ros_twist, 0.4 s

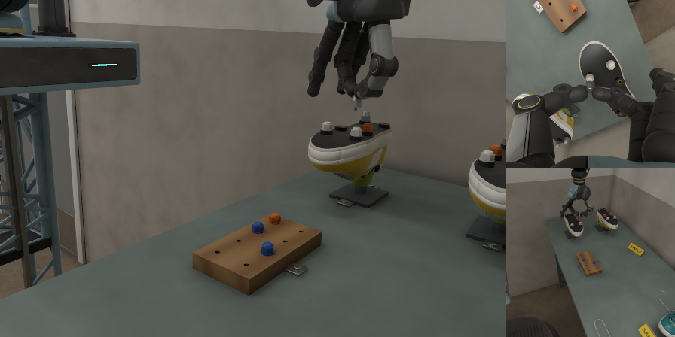R 588 292 1005, 0 0 -100, -75 66 0, 5, tips 0 -16 158, 30 100 173, 0 12 160, -30 110 169. Camera 819 -349 1083, -52 80 -30, 83 55 6

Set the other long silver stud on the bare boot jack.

twist: {linear: {x: 0.007, y: 0.170, z: -0.001}, angular: {x: 0.00, y: 0.01, z: 2.05}}
gripper: {position: 0.000}
thumb: {thumb_x: 0.000, thumb_y: 0.000, thumb_z: 0.000}
index: {index_x: 0.000, index_y: 0.000, index_z: 0.000}
middle: {middle_x: 0.000, middle_y: 0.000, middle_z: 0.000}
ring: {ring_x: 0.000, ring_y: 0.000, ring_z: 0.000}
